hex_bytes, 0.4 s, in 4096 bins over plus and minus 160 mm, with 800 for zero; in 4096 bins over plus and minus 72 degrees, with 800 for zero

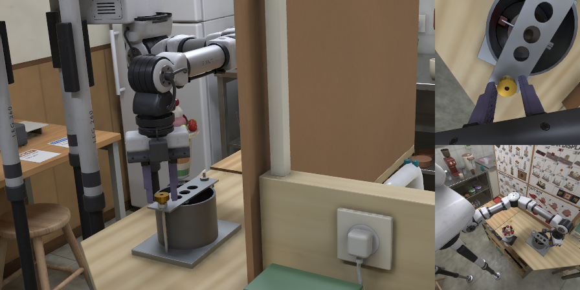R -128 422 1083, 0 100 -1, 99 0 14, 33. Base. Camera 551, -2 29 96, 100 6 0

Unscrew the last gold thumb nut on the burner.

8017F47FF7FB80AD4BB31800800800
